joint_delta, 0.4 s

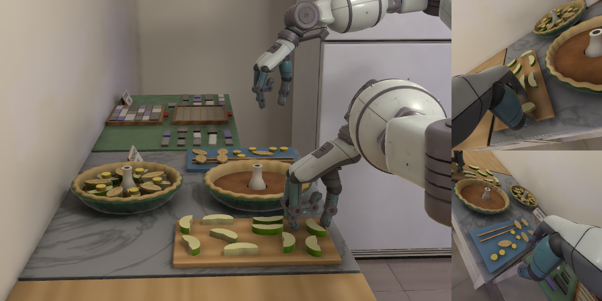R joints 60 108 -29 113 117 -46 -22, 595 -528 144, 0 0 -100, 87 49 0, 27, tips 21 25 153, 22 91 155, 9 55 93. L joints 125 37 -96 135 51 -99 108, 593 33 33, 0 1 -100, -98 -20 0, 26, tips 22 -27 153, 22 -91 155, 9 -54 93. Torso joints 291. Camera 825 1078 513, -6 -95 -30, -100 6 0

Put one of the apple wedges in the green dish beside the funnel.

R500500500500500500500499t500500500i500500500m500500500 L499497501501501498503489t500494500i502511500m500500500
